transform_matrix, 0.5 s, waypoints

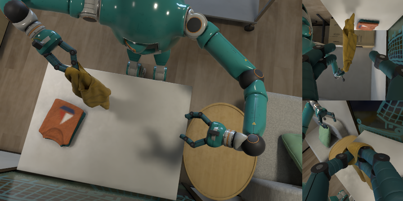R 399 -179 474, 51 74 -45, 70 -65 -29, 0, tips 0 -6 144, 12 4 148, -12 1 147. L 521 251 356, -15 -85 -51, 99 -17 -1, 60, tips 0 39 145, 12 -38 146, -12 -38 146. Base. Camera 615 136 1179, -20 -4 -98, -17 99 -1
right matrix: 0.505 0.699 0.507 0.399 0.165 -0.654 0.738 -0.179 0.847 -0.289 -0.446 0.474; gripper: 0.000; thumb: 0.000 -0.006 0.144; index: 0.012 0.004 0.148; middle: -0.012 0.001 0.147
left matrix: 0.077 0.986 -0.148 0.521 0.503 -0.166 -0.848 0.251 -0.861 -0.009 -0.509 0.356; gripper: 0.060; thumb: 0.000 0.039 0.145; index: 0.012 -0.038 0.146; middle: -0.012 -0.038 0.146
base: 0.000 0.000 0.000

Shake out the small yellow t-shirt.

right matrix: 0.254 0.863 0.436 0.382 0.372 -0.503 0.780 -0.190 0.893 -0.036 -0.449 0.471; gripper: 0.001; thumb: 0.000 0.024 0.124; index: 0.012 -0.024 0.130; middle: -0.012 -0.025 0.131
left matrix: 0.077 0.986 -0.148 0.520 0.503 -0.167 -0.848 0.251 -0.861 -0.009 -0.509 0.356; gripper: 0.061
